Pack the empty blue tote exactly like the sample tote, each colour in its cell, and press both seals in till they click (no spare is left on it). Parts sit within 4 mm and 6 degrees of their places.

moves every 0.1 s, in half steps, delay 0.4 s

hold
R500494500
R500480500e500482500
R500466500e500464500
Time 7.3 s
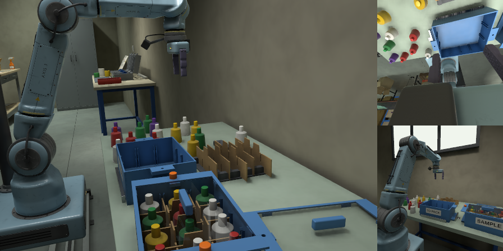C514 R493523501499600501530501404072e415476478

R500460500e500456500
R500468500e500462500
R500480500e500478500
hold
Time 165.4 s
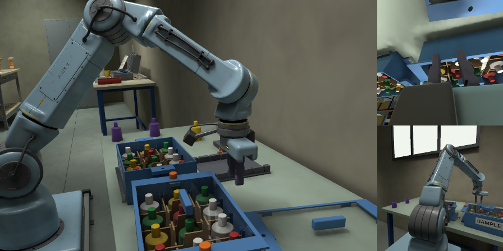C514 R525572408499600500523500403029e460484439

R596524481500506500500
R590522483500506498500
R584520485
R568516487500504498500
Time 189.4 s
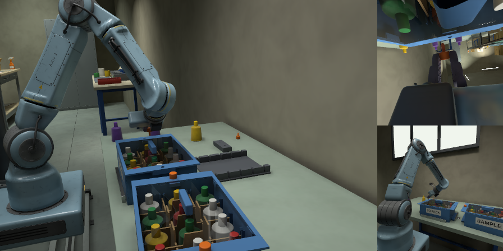C514 R470567502477562575404500471016e429474483

R490502512
R480502526502500500500
R476502530
R480502524502500502500
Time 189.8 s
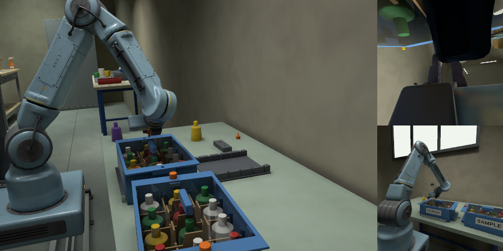C514 R470568501477557579404500471016e434476482

R486510514
R496518506
R500520500
R500518498
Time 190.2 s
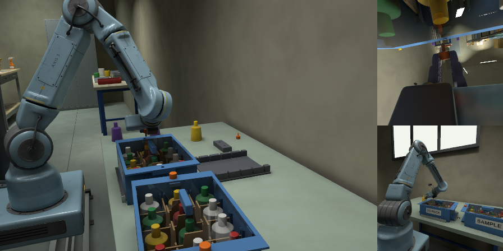C514 R466568506476556579404501471016e431475483

R500512500e510508512
hold
hold
hold
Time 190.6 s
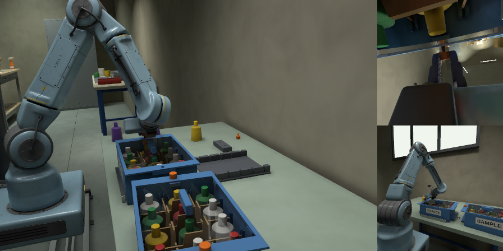C514 R465571508476556580404500471016e433477485

R500500500500500500510
R500500500500500500508
hold
hold
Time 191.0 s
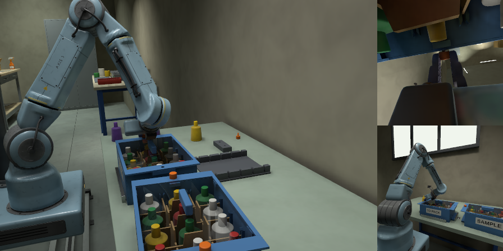C514 R465573507476556579404500471016e434478486

R502492502
R504482502
R496478500
R484486496
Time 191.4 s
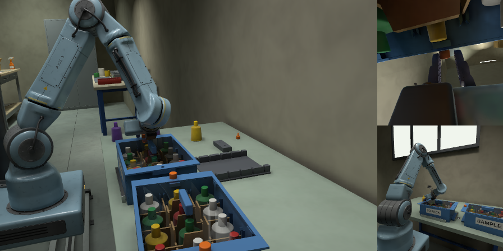C514 R465573507476556579404500471024e434478486

R480498496
R490508498
R496512500
R500514500
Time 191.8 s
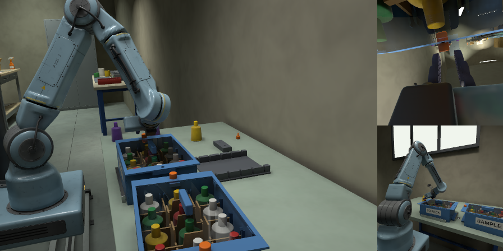C514 R464569508476556579404500471024e432476485

R500516500
hold
hold
R498494500
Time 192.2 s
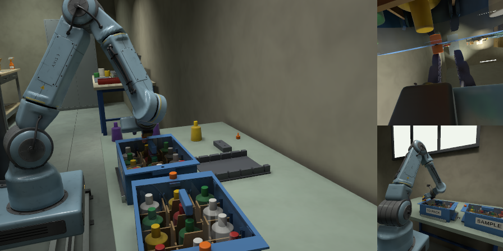C514 R462570507476555580404500471024e431475485

R500472500496498498500
R510440508494496494500
R524426518492492490500
R547448535484486480500
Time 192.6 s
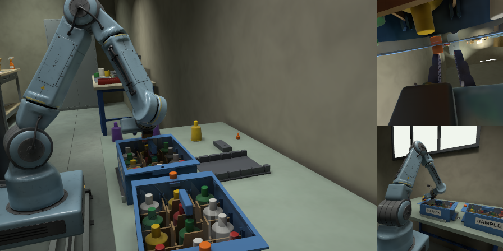C514 R462571507476555580404500471024e432476485

R567478551478480470504
R579506561474476466500
R583522561471476464500e523528566
R583530561473476464500e525534572
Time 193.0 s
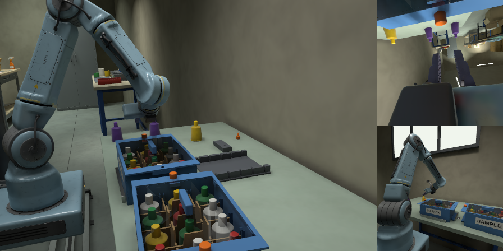C514 R466558510476560576406504467024e422471481

R581530563473476464500
R583530561471476464500
R583528561471476464500
R583528561473476464500
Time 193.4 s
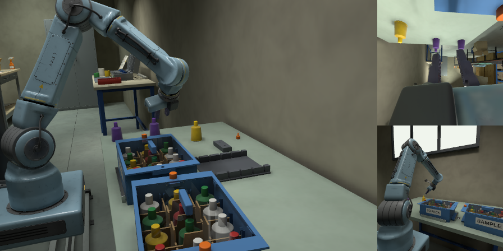C514 R482560523481579558416518448028e423474491

R585530561474474464500
R585530561473474464500
R585528561471476464500e523570572
R585526561471476464500e521574570
